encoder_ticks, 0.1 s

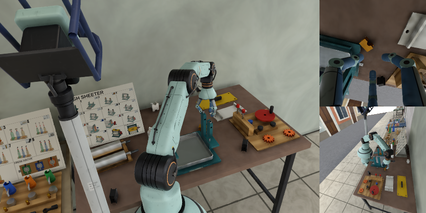R joints 41 52 55 0 78 65, 426 -415 109, -22 6 -97, -28 -96 0, 49, tips 0 -33 146, 28 16 146, -28 16 147. Torso joints 251. Base. Camera -629 100 978, 80 -18 -57, -29 -95 -10
2514,2636,2676,2051,2941,2785,49,0,-33,146,28,16,146,-28,16,147,251,0,0,2048

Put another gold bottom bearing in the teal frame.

2508,2662,2649,2039,2964,2895,49,0,-33,146,28,16,146,-28,16,147,251,0,0,2048
